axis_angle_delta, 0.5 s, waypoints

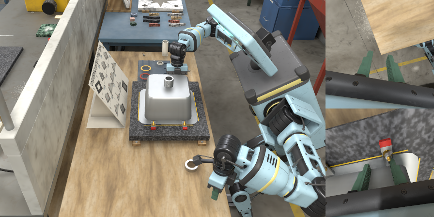R 450 -293 80, 0 20 -98, -100 0 0, 42. L 371 486 190, 0 0 -100, -53 -85 0, 31. Base. Camera 608 1119 1076, -5 -77 -63, -100 4 3

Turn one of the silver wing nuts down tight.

right position: 1.7 -2.9 0.0; rotation: 0.92 -0.39 0.06 0.4
left position: 0.0 0.0 0.0
base: 0.0 0.0 0.0
